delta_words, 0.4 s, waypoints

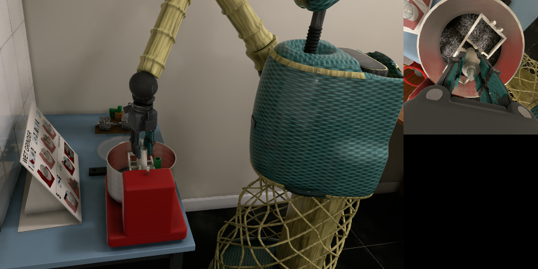R -141 635 1037, 0 100 1, 83 0 56, 31. Base. Camera 861, 5 47 88, 100 -9 0

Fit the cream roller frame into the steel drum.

R right 1 down 45 tipaway 0 close 10 B500500500
